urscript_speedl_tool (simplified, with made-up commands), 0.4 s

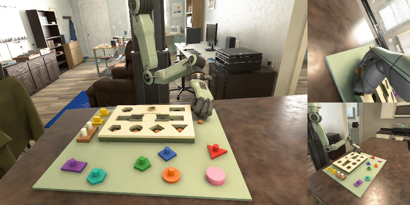R 175 417 737, -31 94 -15, 31 -5 -95, 15, tips 22 31 128, 23 79 130, 8 52 89, -13 48 80. Base. Camera 426, -3 41 91, 100 7 0

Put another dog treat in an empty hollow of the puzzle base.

speedl(in_tool([0.001, -0.001, 0.001, 0.00, 0.00, 0.00]), a=5)
rq_move(240)
set_thumb([0.000, 0.012, 0.000])
set_index([0.003, -0.005, 0.000])
set_middle([0.000, 0.000, 0.000])
set_ring([0.000, 0.000, 0.000])
set_base([0.000, 0.000, 0.000])
